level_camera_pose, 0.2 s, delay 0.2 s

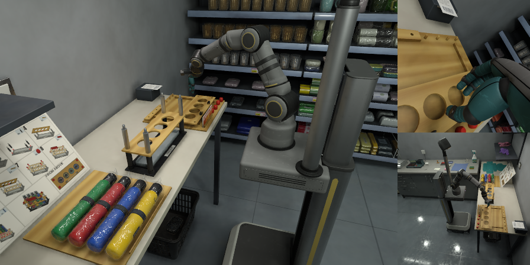R -43 514 1308, -2 100 -3, -20 3 98, 28, tips 13 19 104, 18 60 105, 3 60 105. Base. Camera 1524, -1 51 86, 100 2 0
R489628577498600497480503598028t500500500i500500500m500500500 B500500500

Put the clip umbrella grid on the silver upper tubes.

R494645593500600500530500595028
